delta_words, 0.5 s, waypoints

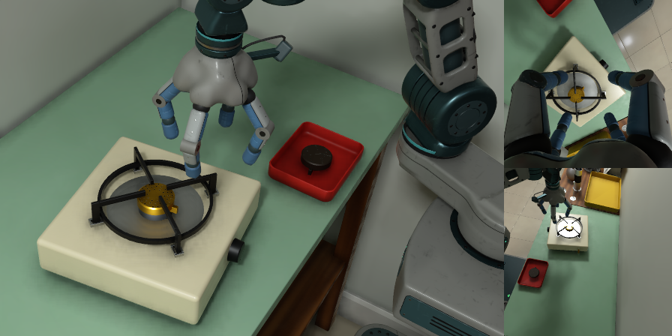R 11 679 792, 0 100 0, -34 0 -94, 99, tips 0 -59 158, 59 0 158, 0 59 157, -59 0 158. Camera 912, 7 67 74, 99 -10 0

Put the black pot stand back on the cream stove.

R right 27 up 4 tipaway 0 open 2t500499500i501500500m500501500r499500500
